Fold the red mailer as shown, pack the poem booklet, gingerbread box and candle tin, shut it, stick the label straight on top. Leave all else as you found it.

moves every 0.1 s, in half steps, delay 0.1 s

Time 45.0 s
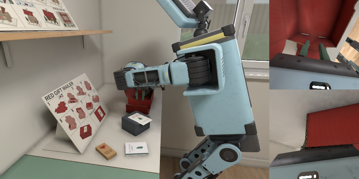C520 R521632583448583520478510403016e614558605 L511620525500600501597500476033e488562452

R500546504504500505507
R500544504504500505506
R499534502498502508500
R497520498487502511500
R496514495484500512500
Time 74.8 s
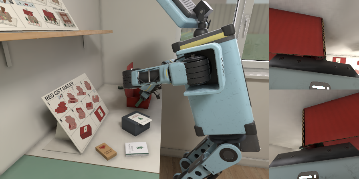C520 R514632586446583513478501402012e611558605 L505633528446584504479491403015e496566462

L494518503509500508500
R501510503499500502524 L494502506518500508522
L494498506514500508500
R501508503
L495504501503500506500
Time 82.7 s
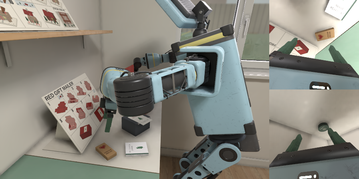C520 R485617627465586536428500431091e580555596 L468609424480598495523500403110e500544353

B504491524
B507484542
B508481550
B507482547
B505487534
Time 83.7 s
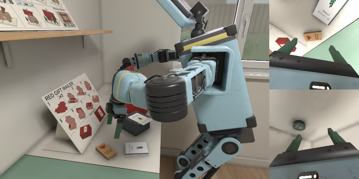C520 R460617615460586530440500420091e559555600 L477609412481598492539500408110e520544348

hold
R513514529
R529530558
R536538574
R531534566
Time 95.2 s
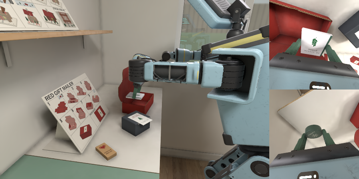C520 R541603607462591514466500406054e638550580 L504607513481598506469500405084e507547433

L497508521
hold
hold
hold
hold
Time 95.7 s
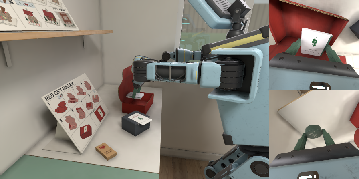C520 R541603607462591514466500406054e638550580 L504611521481598507467500406084e511549441

hold
hold
L500542500500502500500
L501584503
L501606503
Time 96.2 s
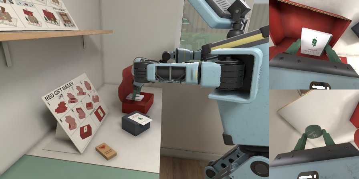C520 R541603607462591514466500406054e638550580 L504617521481598507466500406084e511550441

L500594504
L502568501
L502536501501502503511
L502514501
L500504500500500500500
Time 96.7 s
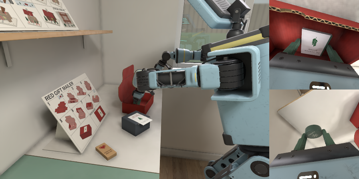C520 R541603607462591514466500406054e638550580 L504635522480598507465500406095e515561444

hold
hold
hold
L500452500502504501500
L498406499504508505497
L495386485503510506500
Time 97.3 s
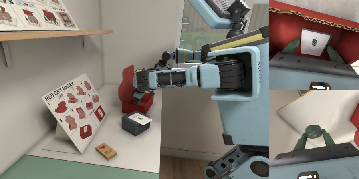C520 R541604607462591513466500406054e638550580 L504632522480598508465500406095e514560443

L492400465501510505500
L482424439504510505500
L477452413504510505500
L471482395501510505500
L471498391501512505497
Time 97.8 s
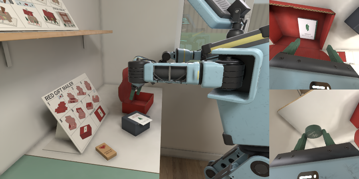C520 R541604607462591513466500406054e638550580 L500609510475596514456502410092e504547426

L472508389504512505500
L471506391504510505500
L469506390501510505500
L471508391501510505500
L471508391504510505500e523496381
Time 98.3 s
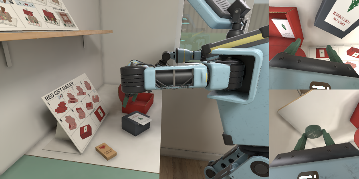C520 R541603607462591513466500406054e638550580 L492609481472594520447502415089e500546394

L471506391504510505500e531492382
L471504391503510506500e540492387
L471508391503510506497
L468506391503510506500
L469508390502510504500
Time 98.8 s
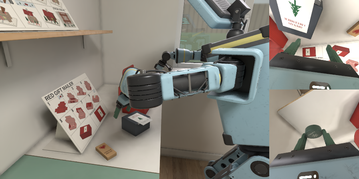C520 R541603607462591513466500406054e638550580 L484611452469591526439502421087e509545362

L471506391504510505500
L471508391503510506500
L473516392503512506500
L473528399503512506500
L478556418503510506497
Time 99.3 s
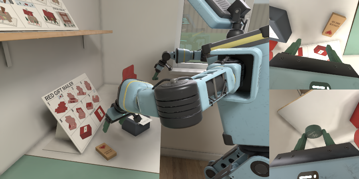C520 R541603607462591513466500406054e638550580 L475613423467589533431501428086e527543339

L485576443502508504500
L492556470501506503500
hold
hold
hold
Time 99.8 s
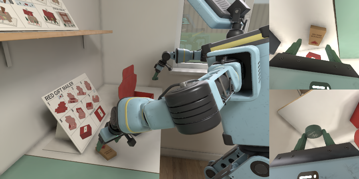C520 R541603607462591514466500406054e638550580 L471626410466587537426500432083e532543335

hold
hold
L486526508500496500500
L476548514500494500500
L480546511500496500500
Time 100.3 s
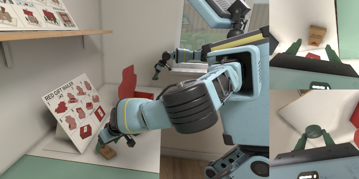C520 R541603607462591514466500406054e637550580 L470629411465587536428500431083e531544336

L491530504
L500514500
hold
hold
L500502500500500500460
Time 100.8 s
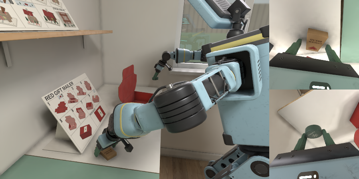C520 R541603607462591514466500406054e638550580 L468635412465587536429500430083e526546340

L500500500500500500460
L500500500500500500465
hold
hold
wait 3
L501456503500496500500
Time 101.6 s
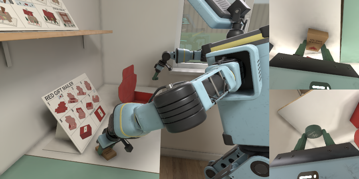C520 R541603607462591514466500406054e638550580 L468635412465587536429500430049e526546340

L504412509500492500500
L513394526500490500500
L522408545501492498500
L533430567500492500500
L541452584500492500500
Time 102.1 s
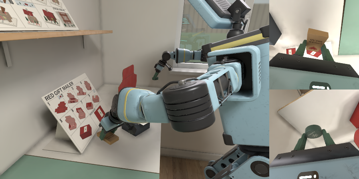C520 R541603607462591514466500406054e638550580 L471615417463587533433500426049e530543336

L544468595500492500500
L545476598500492500500e441500558
L544478599502492501500e439496569
L541472600502490501500
L541474600501490498500
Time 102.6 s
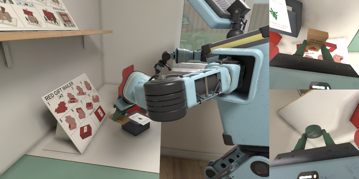C520 R541603607462591514466500406054e638550580 L482606441460586531439500421049e518543349

L537472600500492500500
L534468601500492500500
L532466600500492500500
L532466600500492500500e465484616
L532466600500492500500e474480617
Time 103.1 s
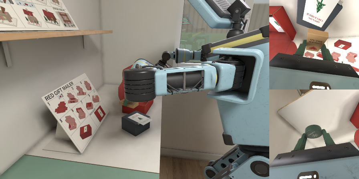C520 R541603607462591514466500406054e637550580 L493598467458587527446500416049e504543376

L532468600502492501500e484482616
L532470600502492501500
L530480600500492500500
L528492604500492500500
L525510605502492501500
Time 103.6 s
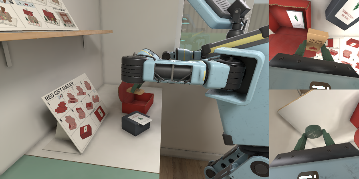C520 R541603607462591514466500406054e638550580 L502590494456587523453500412049e500539408

L521524603502492501500
L516538600500494500500
L514548596500494500500
L511554592502492501500
L510554594502492501500
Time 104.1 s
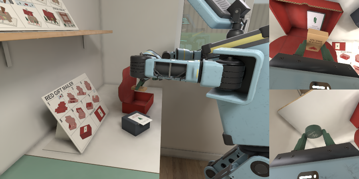C520 R541603607462591514466500406054e638550580 L507598521455587520459499409049e508543437

L510554594502492501500
L510550587502494501500
L506532554502496501500
hold
hold
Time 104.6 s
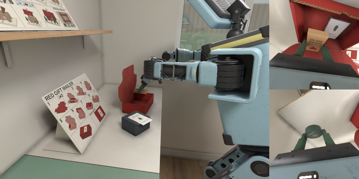C520 R541604607462591513466500406054e638550580 L511610543453587517466500406049e524551458

hold
hold
hold
hold
L498542499
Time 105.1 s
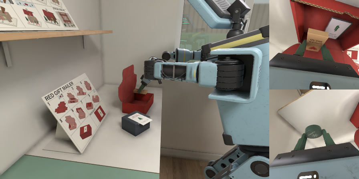C520 R541603607462591513466500406054e638550580 L510610543453587517466500406049e524551458

L499582497
L502602497
L501592498
L501568498
L501536498500500500511
